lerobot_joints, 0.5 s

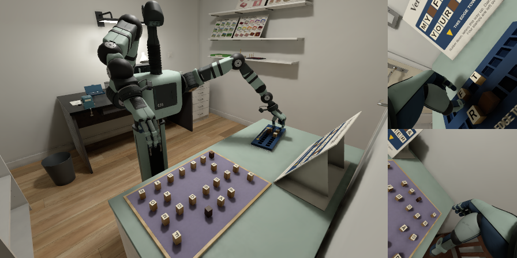R joints 165 -13 -38 115 -39 -18 -2, 482 -291 303, 0 0 -100, 100 0 0, 81, tips 13 -10 103, 18 89 104, 3 90 105, -11 90 102. L joints 128 36 -32 81 -24 -3 -27, 511 562 59, 1 7 -100, -98 -17 -2, 14, tips 13 -20 104, 13 -57 105, 5 -37 55, -8 -36 48. Torso joints 692. Base. Camera 924 -499 561, -67 59 -45, 66 75 -1
{"right_j1.pos": 164.6, "right_j2.pos": -13.3, "right_j3.pos": -37.8, "right_j4.pos": 114.7, "right_j5.pos": -39.0, "right_j6.pos": -18.3, "right_j7.pos": -2.3, "right_grip.pos": 100, "right_thumb_x.pos": 12.5, "right_thumb_y.pos": -10.3, "right_thumb_z.pos": 103.3, "right_index_x.pos": 17.8, "right_index_y.pos": 89.0, "right_index_z.pos": 104.3, "right_middle_x.pos": 3.3, "right_middle_y.pos": 89.6, "right_middle_z.pos": 105.3, "right_ring_x.pos": -10.5, "right_ring_y.pos": 89.9, "right_ring_z.pos": 102.2, "left_j1.pos": 127.6, "left_j2.pos": 36.5, "left_j3.pos": -32.0, "left_j4.pos": 80.9, "left_j5.pos": -24.4, "left_j6.pos": -2.7, "left_j7.pos": -26.8, "left_grip.pos": 18, "left_thumb_x.pos": 13.4, "left_thumb_y.pos": -20.3, "left_thumb_z.pos": 103.9, "left_index_x.pos": 12.8, "left_index_y.pos": -57.2, "left_index_z.pos": 104.9, "left_middle_x.pos": 5.2, "left_middle_y.pos": -37.2, "left_middle_z.pos": 54.8, "left_ring_x.pos": -8.2, "left_ring_y.pos": -35.5, "left_ring_z.pos": 48.0, "t1.pos": 691.9, "forward.pos": 0.0, "left.pos": 0.0, "turn_left.pos": 0.0}

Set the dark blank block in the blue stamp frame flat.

{"right_j1.pos": 164.7, "right_j2.pos": -13.4, "right_j3.pos": -37.7, "right_j4.pos": 114.7, "right_j5.pos": -39.0, "right_j6.pos": -18.3, "right_j7.pos": -2.2, "right_grip.pos": 100, "right_thumb_x.pos": 12.5, "right_thumb_y.pos": -10.3, "right_thumb_z.pos": 103.3, "right_index_x.pos": 17.8, "right_index_y.pos": 89.0, "right_index_z.pos": 104.3, "right_middle_x.pos": 3.3, "right_middle_y.pos": 89.6, "right_middle_z.pos": 105.3, "right_ring_x.pos": -10.6, "right_ring_y.pos": 89.9, "right_ring_z.pos": 102.2, "left_j1.pos": 130.4, "left_j2.pos": 19.5, "left_j3.pos": -33.7, "left_j4.pos": 101.3, "left_j5.pos": -10.6, "left_j6.pos": 15.5, "left_j7.pos": -26.4, "left_grip.pos": 20, "left_thumb_x.pos": 12.4, "left_thumb_y.pos": -19.4, "left_thumb_z.pos": 104.0, "left_index_x.pos": 12.8, "left_index_y.pos": -59.2, "left_index_z.pos": 104.9, "left_middle_x.pos": 5.3, "left_middle_y.pos": -38.0, "left_middle_z.pos": 60.7, "left_ring_x.pos": -8.2, "left_ring_y.pos": -34.0, "left_ring_z.pos": 55.1, "t1.pos": 691.9, "forward.pos": 0.0, "left.pos": 0.0, "turn_left.pos": 0.0}
